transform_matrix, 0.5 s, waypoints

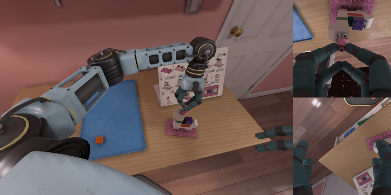R 358 -241 320, 0 0 -100, 0 100 0, 112, tips 19 -66 131, 19 66 131, -19 66 131, -19 -66 131. L 452 31 222, -31 -11 -95, 42 -91 -3, 9, tips 19 11 129, 19 -13 130, -19 -5 129, -19 5 129. Base. Camera 120 34 644, 54 30 -79, 48 -88 0
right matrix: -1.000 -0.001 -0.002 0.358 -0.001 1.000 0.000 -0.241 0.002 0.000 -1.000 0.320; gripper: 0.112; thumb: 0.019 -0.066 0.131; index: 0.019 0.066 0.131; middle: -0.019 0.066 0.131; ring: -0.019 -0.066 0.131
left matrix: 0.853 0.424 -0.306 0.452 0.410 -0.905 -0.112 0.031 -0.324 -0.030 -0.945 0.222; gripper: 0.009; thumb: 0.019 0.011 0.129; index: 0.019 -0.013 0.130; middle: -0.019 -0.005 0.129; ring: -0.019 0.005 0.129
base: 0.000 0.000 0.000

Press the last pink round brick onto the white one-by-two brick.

right matrix: -1.000 -0.001 -0.001 0.358 -0.001 1.000 -0.001 -0.240 0.001 -0.001 -1.000 0.320
left matrix: 0.872 0.377 -0.314 0.451 0.355 -0.926 -0.127 0.025 -0.338 -0.001 -0.941 0.217; gripper: 0.000; thumb: 0.019 -0.011 0.117; index: 0.019 0.023 0.105; middle: -0.019 0.026 0.106; ring: -0.019 -0.026 0.106
